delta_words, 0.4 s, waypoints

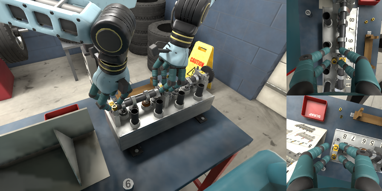R -94 309 332, -20 96 22, 74 0 67, 21, tips 19 -19 131, 19 19 131, -19 18 131, -19 -19 131. L 64 310 399, -25 96 -14, -48 0 87, 20, tips 19 19 131, 19 -18 131, -19 -19 131, -19 18 131. Base. Camera 509, 0 66 75, 100 0 0

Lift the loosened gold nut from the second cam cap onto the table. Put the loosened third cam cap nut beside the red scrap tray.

R right 4 down 5 away 2 cw 18 open 1t500500500i500500500m500500501r500500500 L left 3 down 6 away 4 cw 19 tipleft 1 open 1t500500500i500500500m500501501r500500500 B500500500
